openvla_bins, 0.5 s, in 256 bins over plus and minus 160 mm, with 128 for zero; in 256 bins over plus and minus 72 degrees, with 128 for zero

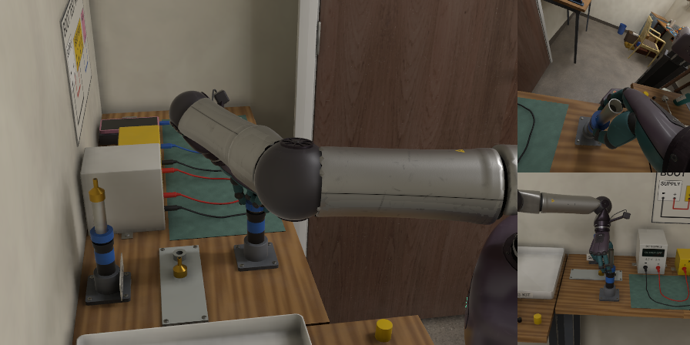R -6 54 1248, -4 71 71, 98 15 -10, 32, tips 16 23 124, 25 70 126, 6 70 126, -10 43 56, -22 42 50. Camera 779, 1 -88 -48

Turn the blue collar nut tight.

129 128 128 128 146 138 46 128 128 128 128 128 128 128 128 128 128 128 128 128 128 128
